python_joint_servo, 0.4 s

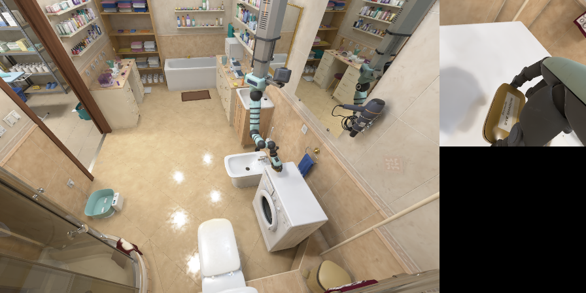R joints 37 23 97 -72 -73 49, 507 -209 105, 1 0 -100, 98 -18 1, 54, tips 15 0 124, 25 94 126, 5 45 63, -12 42 56, -28 40 51. Torso joints 339. Base. Camera 842 -1228 1356, -51 47 -72, 67 75 2
arm.servo_j([0.652, 0.395, 1.685, -1.258, -1.271, 0.859])
arm.gripper.move(0.054)
arm.move_thumb(0.015, 0.000, 0.124)
arm.move_index(0.025, 0.094, 0.126)
arm.move_middle(0.005, 0.045, 0.063)
arm.move_ring(-0.012, 0.042, 0.056)
arm.move_little(-0.028, 0.040, 0.051)
torso.move(0.339)
base.move(0.000, 0.000, 0.000)

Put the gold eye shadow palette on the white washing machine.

arm.servo_j([0.489, 0.287, 1.639, -0.723, -1.224, 0.367])
arm.gripper.move(0.039)
arm.move_thumb(0.017, 0.016, 0.125)
arm.move_index(0.024, 0.079, 0.127)
arm.move_little(-0.027, 0.039, 0.052)
